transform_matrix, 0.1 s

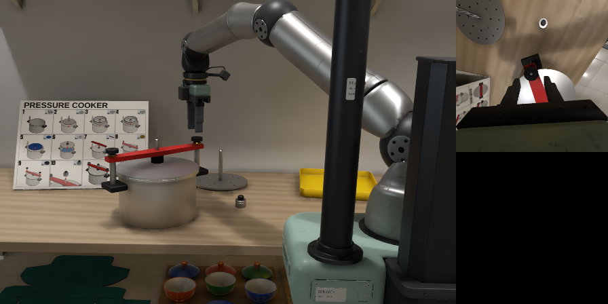R 559 428 238, 0 0 -100, -90 -44 0, 46. Base. Camera -830 323 498, 97 1 -23, 1 -100 2
matrix: 0.438 -0.899 -0.004 0.559 -0.899 -0.438 0.003 0.428 -0.004 0.002 -1.000 0.238; gripper: 0.046
base: 0.000 0.000 0.000

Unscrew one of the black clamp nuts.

matrix: 0.126 -0.992 -0.003 0.563 -0.992 -0.126 0.004 0.423 -0.004 0.003 -1.000 0.231
